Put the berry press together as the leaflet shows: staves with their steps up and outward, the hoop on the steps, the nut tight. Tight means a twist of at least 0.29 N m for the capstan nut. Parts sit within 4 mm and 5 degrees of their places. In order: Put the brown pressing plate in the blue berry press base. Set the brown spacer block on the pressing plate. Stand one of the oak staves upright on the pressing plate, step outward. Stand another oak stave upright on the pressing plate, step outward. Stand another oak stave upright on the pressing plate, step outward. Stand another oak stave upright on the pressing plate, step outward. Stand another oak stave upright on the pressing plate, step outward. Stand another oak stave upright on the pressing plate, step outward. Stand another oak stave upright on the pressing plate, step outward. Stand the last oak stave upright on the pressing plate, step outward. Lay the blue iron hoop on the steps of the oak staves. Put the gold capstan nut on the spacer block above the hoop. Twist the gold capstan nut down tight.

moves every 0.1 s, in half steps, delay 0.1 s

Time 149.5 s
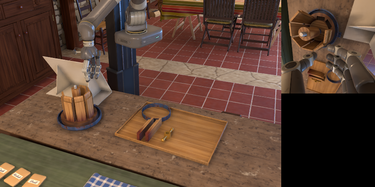C529 R427674621500599486526514596028t500453676i530504674m500504674r470504674e499541650

R610514456503476492500
R611518458502476490500
R611520458502474490500
R610522456502476490500
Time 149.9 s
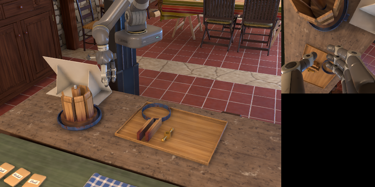C529 R455678611509599489506510599028t500453676i530504674m500504674r470504674e512542653

R610524456499476489500
R608526457499476489500
R607528460499476489500
R609532459499476489500
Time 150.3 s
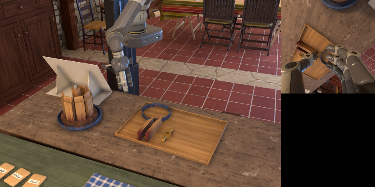C529 R477682603517598492491509599028t500453676i530504674m500504674r470504674e518544653

R606534458497476490500
R606536458496476488500
R603540460496476488500
R595548461497478490500
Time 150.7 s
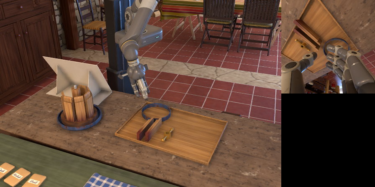C529 R504691593526596496471512595028t500453676i530504674m500504674r470504674e525553648

R586552466497482490500
R567554473496486491500
R546554481496490493500
R526550489497494495500
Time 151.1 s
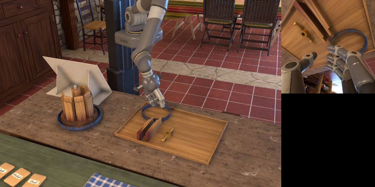C529 R521703586532595499459515590028t500453676i530504674m500504674r470504674e529563642

R511542495
R500524500
R498508501
hold
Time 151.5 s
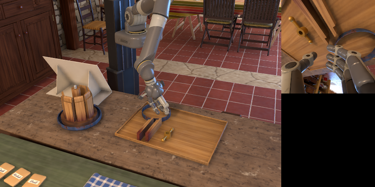C529 R524710585534594499458516589028t500453676i530504674m500504674r470504674e529567639

hold
R499512498
R497524499
R497536499
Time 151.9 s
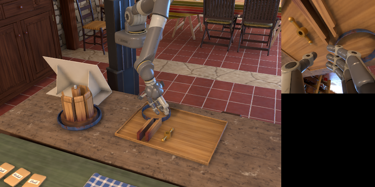C529 R524712585534594499458516589028t500453676i530504674m500504674r470504674e528569638

R499542498
R499542498
R499538498
R504528498
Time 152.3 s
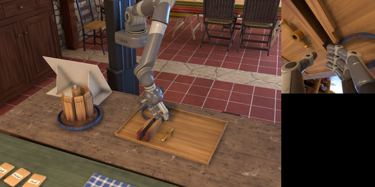C529 R523721585534594499458516589028t500453676i530504674m500504674r470504674e528576634

R509514496
R517506494
R522502491
R521500489
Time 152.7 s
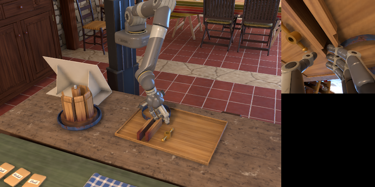C529 R525724584534594499458516589028t500453676i530504674m500504674r470504674e529578634

R517498489
R509498496
hold
hold
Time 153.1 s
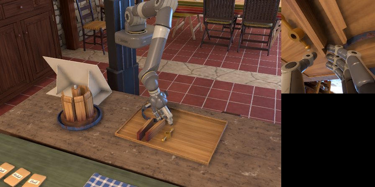C529 R529724582534594499458516589028t500453676i530504674m500504674r470504674e531579635

R500480500
R498460501
R493448499497496504500
R484446499492490506500
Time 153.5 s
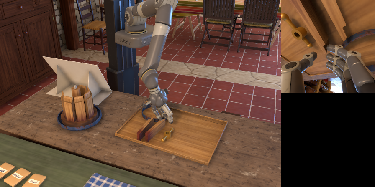C529 R529720582534594498458517589028t500453676i530504674m500504674r470504674e531575636

R467456496482480513500
R447470493474472520500
R438484493470464524500
R433498491470462529500
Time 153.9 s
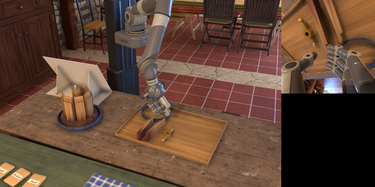C529 R522710581526596490444523580028t500453676i530504674m500504674r470504674e530566641

R440508492473466527500
R450512494477470525500e466484495
R454514494479472524500e467490492
R455514496482476522500e490502494
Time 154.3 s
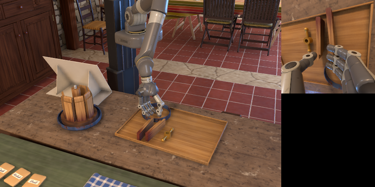C529 R507711578510596473419524554028t500453676i530504674m500504674r470504674e524561641

R463514498486480521500e514514497
R481508498493488513500
hold
R499500498498500501500
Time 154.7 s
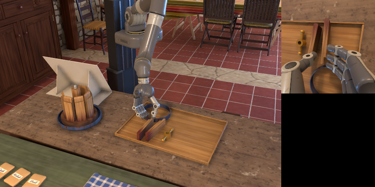C529 R501714578503594467411518541028t500453676i530504674m500504674r470504674e525562641

hold
hold
R500506500
R497516499
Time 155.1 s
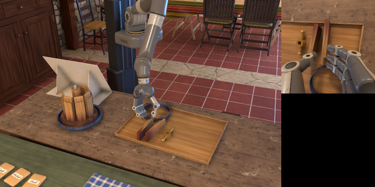C529 R501714578503594466411518541028t500453676i530504674m500504674r470504674e526563641

R499524498
R499528498
R499528498
R498528501
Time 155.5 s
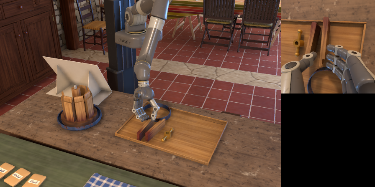C529 R500719577503594466411517541028t500453676i530504674m500504674r470504674e528569638

R499526503
R497524504
R496520502
R496514502
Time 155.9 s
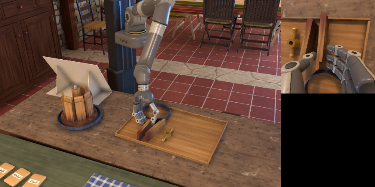C529 R500724578503594466411517542028t500453676i530504674m500504674r470504674e530573637

hold
R498502501
hold
hold
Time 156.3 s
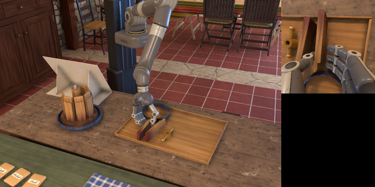C529 R499726578503594466411518541028t500453676i530504674m500504674r470504674e531575636

Rt500506500m500494496
Rm500488494
Rm500488494
Rm500489493
Rt500503500m500489493
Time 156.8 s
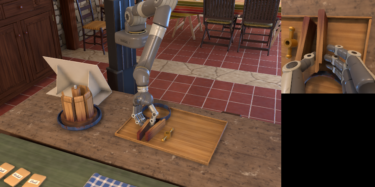C529 R499726578503594466411518541015t500457676i530504674m500495669r470504674e531575636

Rt500505499m500489493
Rt500507498m500489492
Rt500510497
Rt500513496
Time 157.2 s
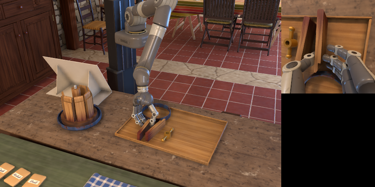C529 R499726578503594466411518541012t500457676i530504674m500492667r470504674e531575636

Rt500515496m500490493
hold
hold
R500488500t500501501m500493496
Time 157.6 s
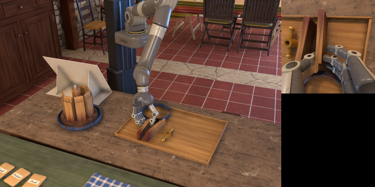C529 R499726578503594466411518541012t500458675i530504674m500493667r470504674e531575636

R499476498
R496466497
R497458495m500494496
R496450491t500504499m500495497
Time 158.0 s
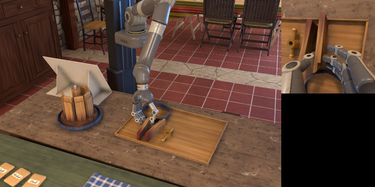C529 R499721577503594466411518541013t500455676i530504674m500492667r470504674e528569638

R493444486
R490440480502500499500
R488438477504500498500
R486432476
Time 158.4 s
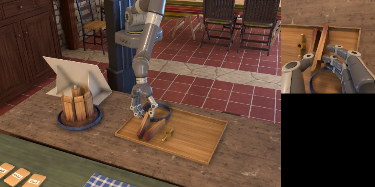C529 R497708574503594466411518542013t500455676i530504674m500492667r470504674e520558642

R487426478504500498500
R487424479
R487428479
R489440483502500499500
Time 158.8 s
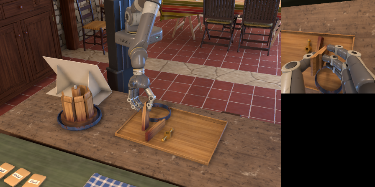C529 R495692569504595468411518542013t500455676i530504674m500492667r470504674e521550648

R494452487
R498472492502500499500
hold
hold
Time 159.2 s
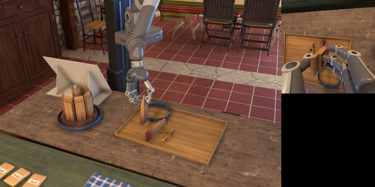C529 R493683567504595469411518542013t500455676i530504674m500492667r470504674e522549650

hold
R474496502500502500500
R444494504502506499500t500503500m500495497
R417492504501508497500t500502500m500494496
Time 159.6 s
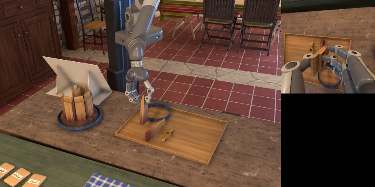C529 R490683567504595469412517543013t500455676i530504674m500492667r470504674e520549649

R402492505501510497500
R392492507503512496500
R383492507503512496500t500502500
R377490505501512497500
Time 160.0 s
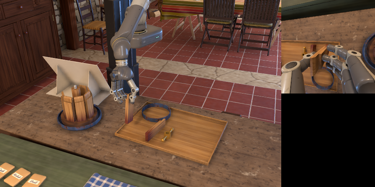C529 R471682568504595470415519550013t500455676i530504674m500491666r470504674e511549646

R377490505501512497500
R380488506501512497500
R380490506501514497500
R380490506501514497500
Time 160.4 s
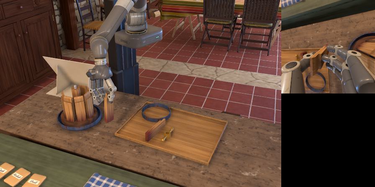C529 R441680569503596471421520558013t500454676i530504674m500491666r470504674e494553639

R378490507501512497500
R380490506501512497500
R381492508502514499500
R382492510502514499500
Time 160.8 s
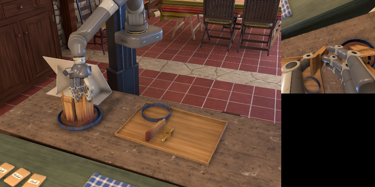C529 R417678570502596472427521565013t500454676i530504674m500491666r470504674e483557636

R381494513501512497500
R382496523501512497500
R387498534502512499500
R396498547500512500500
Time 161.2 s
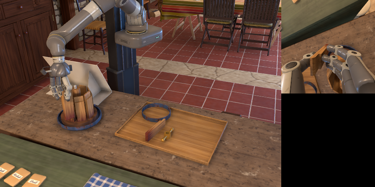C529 R388677573501597475435520573013t500454676i530504674m500491666r470504674e462568634

R405498561499514498500
R419498579501514497500
R432498592502512499500
R451498603502512499500
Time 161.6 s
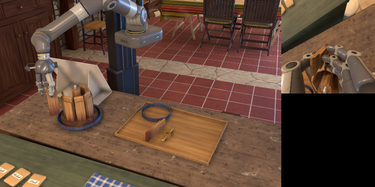C529 R370677586501597476442520579013t500454676i530504674m500491666r470504674e452569637

R469498612502514499500
R491498616502512499500
R511498615504512498500
R532502609504512498500
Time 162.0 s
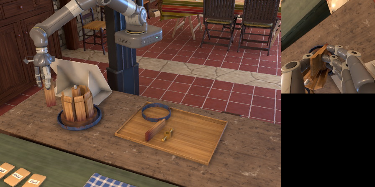C529 R362677613499597477451520585013t500454676i530504674m500491666r470504674e448560645

R549506598504512498500
R565514581504512498500e536464509
R575520561504512498500e541472502
R574528528505508497500e538484495
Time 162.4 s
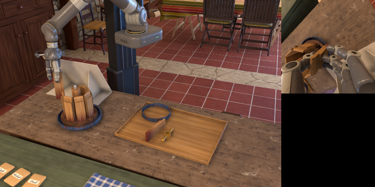C529 R374679633498598478460519589013t500454676i530504674m500491666r470504674e455552648

R564534502504506498500
R548534480
R533532468502502499500
R521526465
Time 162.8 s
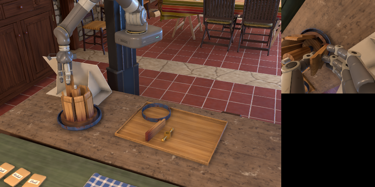C529 R386686633497598479463518591013t500454676i530504674m500491666r470504674e460552645

R514522470502500499500
R507514479
R504508487
hold
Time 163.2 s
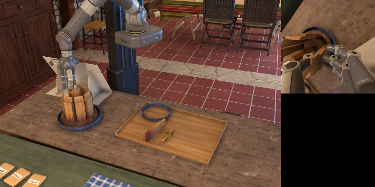C529 R389691627498598481464517592013t500454676i530504674m500491666r470504674e462555642

R502500499
hold
hold
Rt500509499m500495496
Rt500514498m500494495
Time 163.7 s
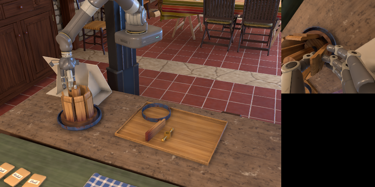C529 R389691626498598481464517592013t500454676i530504674m500491666r470504674e462555642

Rt500518497
Rt500520496
Rt500520495
hold
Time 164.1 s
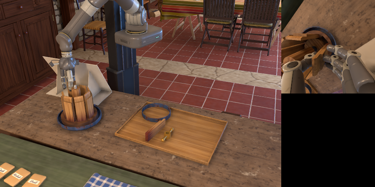C529 R389691626498598481464517592011t500460676i530504674m500494667r470504674e462555642

hold
hold
hold
R499500498503500492500
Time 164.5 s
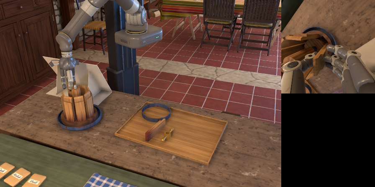C529 R389691626498598481464517592011t500461676i530504674m500495667r470504674e462555642

R498500496508500485500
R497502495510500484500
R498504496508500485500
R499504498504500491500
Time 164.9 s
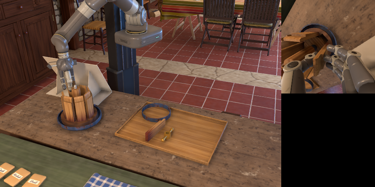C529 R389691626508599487465515593011t500461676i530504674m500495667r470504674e458560640

R500506500
R500508500499498498500
R500508500
R497504499500500500500
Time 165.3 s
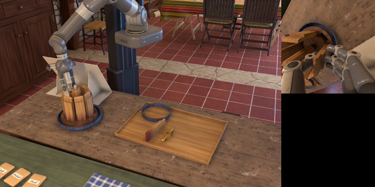C529 R389693626510599487465516592011t500461676i530504674m500495667r470504674e457562639

R495502498
R495500498
R497502499
R504506500500500504500
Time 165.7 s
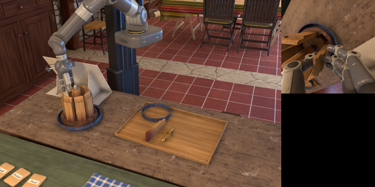C529 R388694625510599488465515592011t500461676i530504674m500495667r470504674e456563639

R513510503498500510500
R517510503496500511500
R516512505496500511500
R511512504498500510500
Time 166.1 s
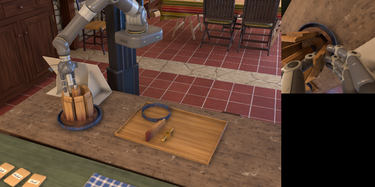C529 R391696626503599486464514592011t500461676i530504674m500495667r470504674e460561639

R508508503
R505504502499500503500
hold
hold
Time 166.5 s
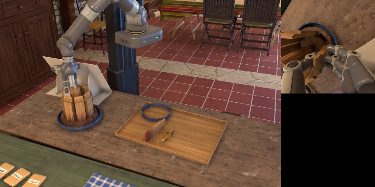C529 R392698626500599485464514592011t500461676i530504674m500495667r470504674e462560639

hold
Rt500493500m500506505
Rt500488500m500509506
Rt500483499m500511506
Rt500487499m500510505
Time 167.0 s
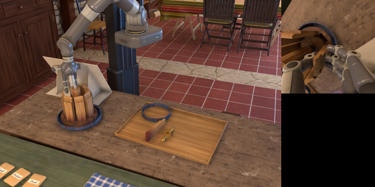C529 R392698626500599485464514592018t500457676i530504674m500499670r470504674e462560639

Rt500498500m500504503
R500500500t500505500m500499501
Rt500510501
Rt500506501m500497499
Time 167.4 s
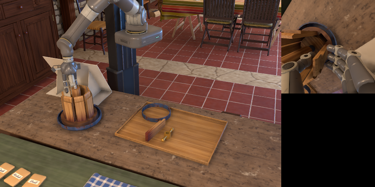C529 R391698626500599485464514592033t500450675i530504674m500506675r470504674e462561639

hold
Rt500500501
Rt500499500
hold
R500498500
R500484500
